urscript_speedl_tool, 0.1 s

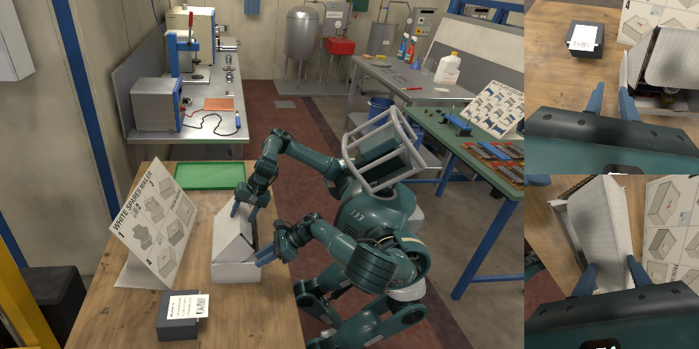R -36 722 845, -35 94 -3, -93 -35 -8, 54. L 28 769 697, -76 64 -8, -1 11 99, 27. Base. Camera 1721, 3 55 84, 100 -5 0

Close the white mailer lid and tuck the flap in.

speedl(in_tool([0.005, -0.079, 0.042, -0.59, 0.02, 0.01]), a=5) # right
rq_move(131) # right
speedl(in_tool([0.017, -0.106, 0.177, 0.06, 0.64, 1.55]), a=5) # left
rq_move(181) # left
set_base([0.000, 0.000, 0.00])
